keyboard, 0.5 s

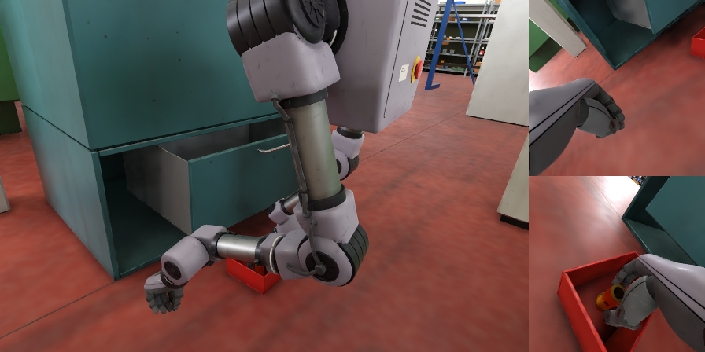R 23 809 955, 0 100 -2, -99 0 13, 46, tips 15 16 124, 23 78 125, 5 77 125, -13 75 122, -34 76 109. L -197 641 600, 6 100 -5, 74 -8 -67, 0, tips 15 -43 124, 21 -53 125, 5 -50 125, -11 -51 122, -29 -52 109. Base. Camera 858, 2 41 91, 100 -5 0

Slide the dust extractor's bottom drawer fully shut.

R> r1 x2 index 0 -1 1 middle 0 -1 0
